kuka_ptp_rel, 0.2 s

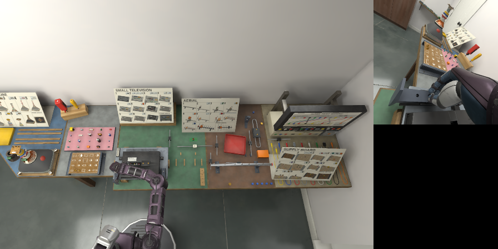R joints 82 10 -104 80 77 -37 18, 515 132 873, -4 2 -100, 51 86 0, 2, tips 13 31 104, 20 46 106, 6 46 106, -9 34 52, -18 33 47. Torso joints 664. Base. Camera 95 -324 2472, 43 -2 -90, -2 -100 1

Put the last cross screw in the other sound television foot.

PTP_REL {A1 -0.34, A2 -0.10, A3 -0.04, A4 -0.38, A5 -0.08, A6 0.20, A7 -0.25}
GRIP(0.0)
SET_thumb({thumb_x -1.4, thumb_y -0.2, thumb_z -0.1})
